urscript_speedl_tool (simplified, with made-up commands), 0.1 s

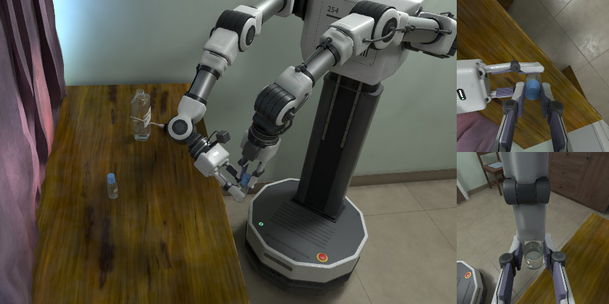R 90 700 748, 74 42 -52, -57 -1 -82, 27. L 97 648 744, -15 98 9, 79 18 -59, 22. Camera 906, 5 61 79, 100 -8 0

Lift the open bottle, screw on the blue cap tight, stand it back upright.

right: speedl(in_tool([0.000, 0.000, 0.000, 0.00, 0.00, 0.00]), a=5)
right: rq_move(198)
left: speedl(in_tool([0.000, 0.000, 0.000, 0.05, 0.02, 1.99]), a=5)
left: rq_move(213)
